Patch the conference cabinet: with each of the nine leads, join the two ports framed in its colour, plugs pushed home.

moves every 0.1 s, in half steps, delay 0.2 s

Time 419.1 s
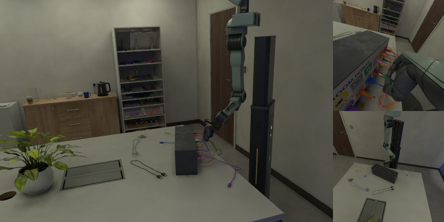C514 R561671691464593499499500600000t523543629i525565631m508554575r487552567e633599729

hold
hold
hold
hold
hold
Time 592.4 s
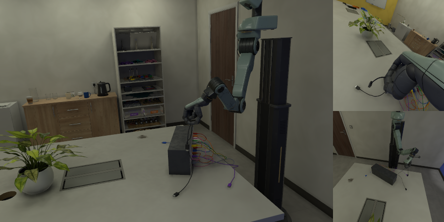C514 R530612592486598483422500562000t522548629i525563631m508554576r487552567e609598648

R538568528
R534572523
R530576518500498500500
R528578510
R525578501
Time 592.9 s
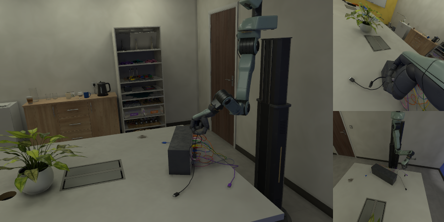C514 R539629599486597482421500562000t522548629i525563631m508554576r487552567e620605661

R514574483498500501500
R502570466
R492562450
R485554444500498500500
R481548443
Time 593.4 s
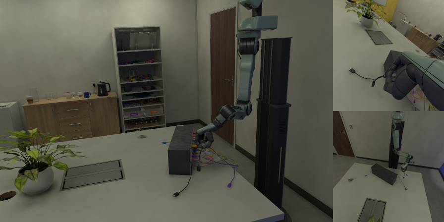C514 R543650595486597482421500561000t522548629i525563631m508554576r487552567e621605661

R480544446
R478538448
R478536448498498501500
R476536449
R476536453
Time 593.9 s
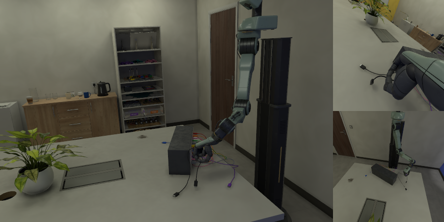C514 R537664578486597482420500561000t522548629i525563631m508554576r487552567e614599647

R481538464498500501500
R491544478
R506548500
R518546520
R524542532
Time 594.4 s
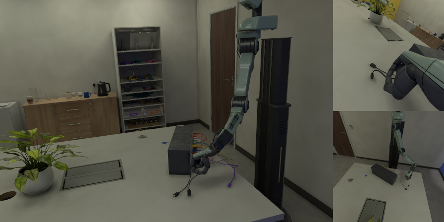C514 R534676570486597481420500561000t522547629i525563631m508554576r487552567e608592636

R527538536
R527536536498498501500
R528536538
R530536537
R530534537
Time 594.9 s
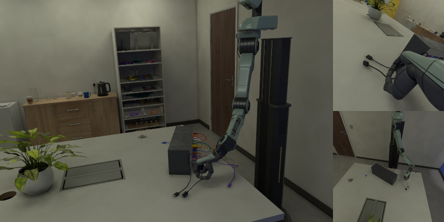C514 R540686578486597481420500560000t522548629i525563631m508554576r487552567e614598645

R528534538
R528532538
R527530536
R525526534
R521522529
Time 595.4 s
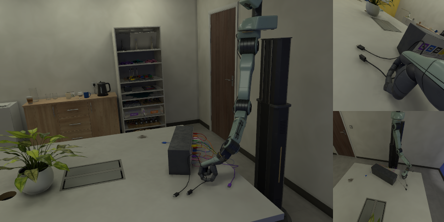C514 R549696590486597480420500560000t522548629i525563631m508554576r487552567e619602654

R518520524
R511514516
R505506509
R503502503
hold
